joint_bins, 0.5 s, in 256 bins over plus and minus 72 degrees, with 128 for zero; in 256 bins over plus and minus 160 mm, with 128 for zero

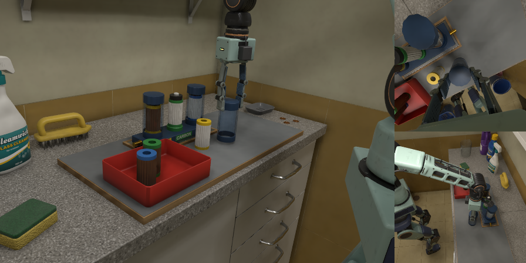R joints 72 36 40 96 -27 59 -165, 399 -354 1015, -1 0 -100, -62 -78 1, 57. Torso joints 403. Base. Camera 244 553 1268, 25 -90 -36, -95 -29 7

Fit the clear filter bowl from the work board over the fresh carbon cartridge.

122 123 134 106 133 154 119 87 128 128 128 128
